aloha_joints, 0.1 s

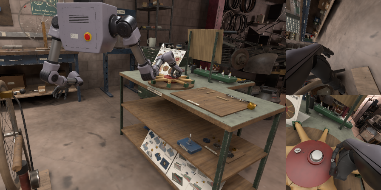R joints 23 16 84 -8 -79 53, 588 -448 860, 10 10 -99, 60 -80 -2, 1, tips 15 35 108, 22 57 109, 5 44 69, -11 40 61, -27 37 56. L joints -20 12 95 -24 -95 69, 189 446 668, -52 1 -85, -22 -97 12, 96, tips 15 12 123, 26 -105 124, 5 -106 125, -16 -106 122, -40 -102 103. Torso joints 433. Base. Camera -956 -663 1232, 90 29 -33, 33 -94 4
[-0.346, 0.209, 1.653, -0.426, -1.659, 1.209, 1.00, 0.015, 0.012, 0.123, 0.026, -0.105, 0.124, 0.005, -0.106, 0.125, -0.016, -0.106, 0.122, -0.040, -0.102, 0.103, 0.410, 0.281, 1.465, -0.136, -1.380, 0.921, 0.01, 0.015, 0.035, 0.108, 0.022, 0.057, 0.109, 0.005, 0.044, 0.069, -0.011, 0.040, 0.061, -0.027, 0.037, 0.056, 0.433, 0.000, 0.000, 0.000]

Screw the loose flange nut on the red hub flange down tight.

[-0.346, 0.209, 1.653, -0.425, -1.659, 1.209, 1.00, 0.015, 0.012, 0.123, 0.026, -0.105, 0.124, 0.005, -0.106, 0.125, -0.016, -0.106, 0.122, -0.040, -0.102, 0.103, 0.539, 0.194, 1.278, -0.354, -1.565, 1.292, 0.00, 0.016, 0.044, 0.104, 0.021, 0.049, 0.105, 0.005, 0.044, 0.067, -0.011, 0.041, 0.058, -0.027, 0.037, 0.055, 0.433, 0.000, 0.000, 0.000]
